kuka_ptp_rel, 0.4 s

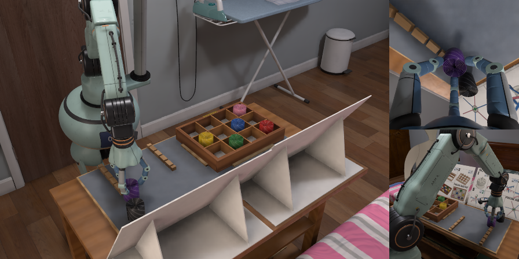R joints 19 25 98 4 47 -36, 464 -162 71, 1 0 -100, 97 26 0, 48, tips 0 -32 147, 28 16 147, -27 16 147. Torso joints 221. Base. Camera 1299 -524 869, -67 48 -56, 59 80 -1

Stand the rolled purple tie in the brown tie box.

GRIP(28.7)
SET_thumb({thumb_x 0.0, thumb_y 8.4, thumb_z -2.4})
SET_index({index_x -8.9, index_y -4.9, index_z -3.0})
SET_middle({middle_x 10.6, middle_y -5.4, middle_z -3.7})
